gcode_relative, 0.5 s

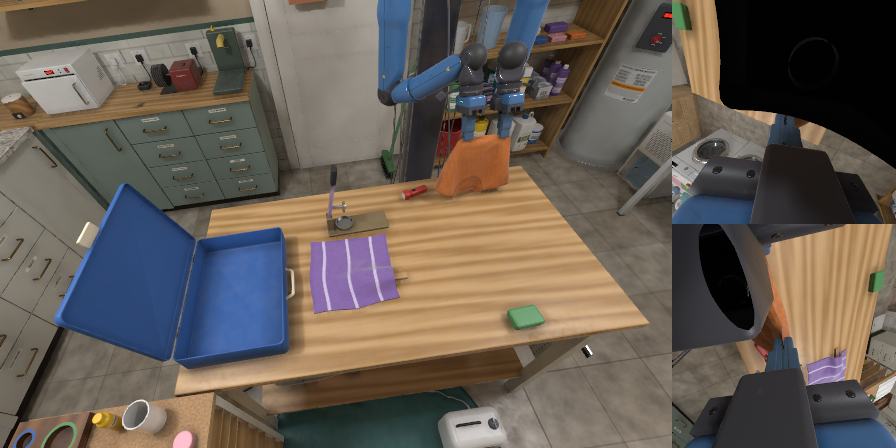R 356 -45 242, 36 0 -93, 93 0 36, 3. L 354 77 230, 37 0 -93, -93 1 -37, 2. Base. Camera 1151 -527 837, -66 3 -75, 14 99 -8

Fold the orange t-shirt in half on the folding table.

T1 G91 G1 X17.8 Y0.6 Z-7.9 A0.0 B1.0 C0.0 S1.2
T2 G91 G1 X16.0 Y0.5 Z-7.6 A0.0 B1.0 C0.2 S0.3
